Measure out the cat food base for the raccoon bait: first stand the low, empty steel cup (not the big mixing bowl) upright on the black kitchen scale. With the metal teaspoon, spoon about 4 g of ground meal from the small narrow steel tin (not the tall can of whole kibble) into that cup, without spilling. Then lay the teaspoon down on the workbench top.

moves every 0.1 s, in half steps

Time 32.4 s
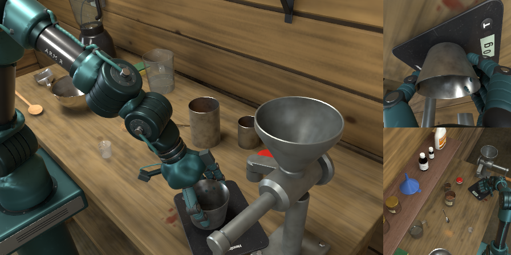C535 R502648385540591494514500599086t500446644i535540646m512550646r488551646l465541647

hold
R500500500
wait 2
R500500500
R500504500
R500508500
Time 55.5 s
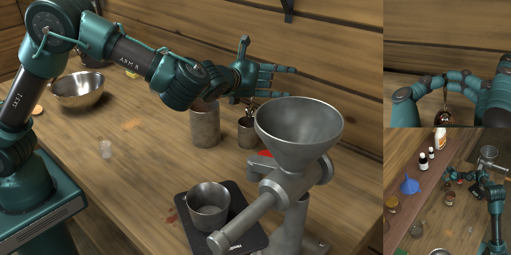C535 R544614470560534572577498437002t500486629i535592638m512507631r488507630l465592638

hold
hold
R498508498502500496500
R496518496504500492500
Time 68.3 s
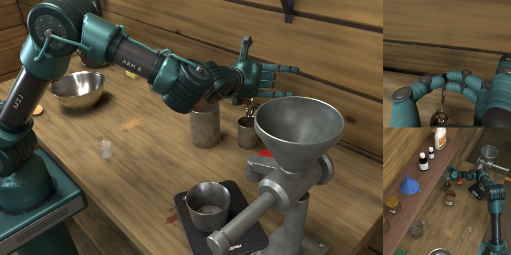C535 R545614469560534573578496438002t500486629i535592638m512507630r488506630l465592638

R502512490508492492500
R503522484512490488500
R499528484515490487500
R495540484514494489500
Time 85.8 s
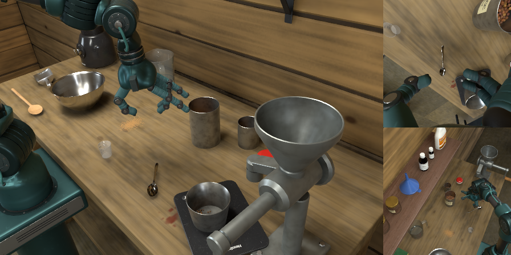C535 R467619439508600503600492504053t500463632i535602629m512534634r488534634l465603629

done
